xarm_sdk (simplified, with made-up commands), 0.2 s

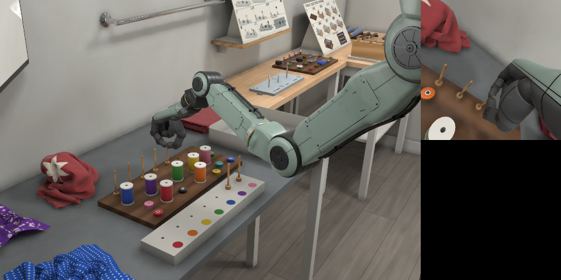R 791 174 74, 5 2 -100, 89 45 6, 0, tips 22 45 128, 25 64 130, 8 53 81, -14 49 72. Base. Camera -435 684 701, 80 -43 -41, -47 -88 1
arm.set_servo_cartesian([790.7, 174.2, 74.5, 176.7, 0.1, 117.1])
arm.set_gripper_position(0)
arm.move_thumb(22.4, 44.6, 127.6)
arm.move_index(25.4, 63.8, 130.0)
arm.move_middle(7.8, 53.0, 81.1)
arm.move_ring(-13.7, 48.5, 72.4)
base.move(0.0, 0.0, 0.0)

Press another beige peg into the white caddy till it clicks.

arm.set_servo_cartesian([790.8, 174.3, 75.3, 176.7, 0.1, 117.1])
arm.set_gripper_position(3)
arm.move_thumb(23.3, 50.5, 125.1)
arm.move_index(26.7, 58.3, 126.5)
arm.move_middle(7.8, 53.0, 78.1)
arm.move_ring(-13.7, 49.5, 69.4)
base.move(0.1, 0.0, 0.0)
